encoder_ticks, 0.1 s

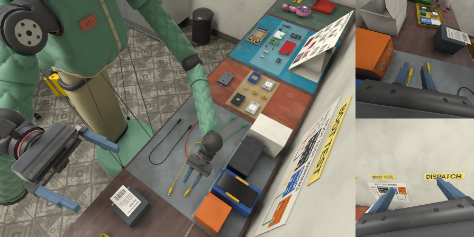R joints 12 42 27 140 -131 68 8, 624 -470 670, 99 15 -8, 15 -98 11, 110. L joints 35 12 -57 85 -108 58 -51, 702 -224 90, -7 -77 -63, -100 8 0, 32. Torso joints 891. Base. Camera 827 -511 1058, -30 47 -83, 85 52 -1
2180,2529,2360,3644,554,2820,2142,110,2441,2189,1403,3017,821,2714,1470,32,891,0,0,2048

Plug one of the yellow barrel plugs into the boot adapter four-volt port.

2179,2529,2360,3644,554,2820,2142,110,2440,2187,1402,3013,819,2710,1469,32,891,0,0,2048
